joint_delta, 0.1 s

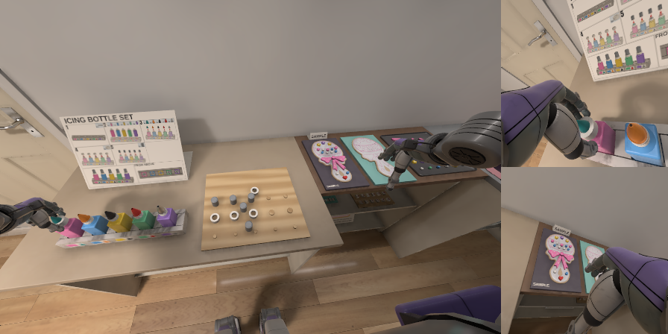R joints 110 104 -111 127 50 -64 62, 332 -450 1062, 0 0 -100, 88 -48 0, 96, tips 15 -12 123, 21 106 124, 4 106 125, -13 107 122. L joints 53 87 -76 95 43 -38 71, 385 534 938, 0 0 -100, -84 -55 0, 40, tips 15 -19 124, 24 -74 126, 6 -74 125, -10 -40 66. Torso joints 537. Base. Camera 84 -12 1430, 65 -10 -75, -15 -99 0

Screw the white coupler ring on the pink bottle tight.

R502502504502502499498500t500500500 L564452470513458286741501t500500500i500500500m500500500r500500500 T498
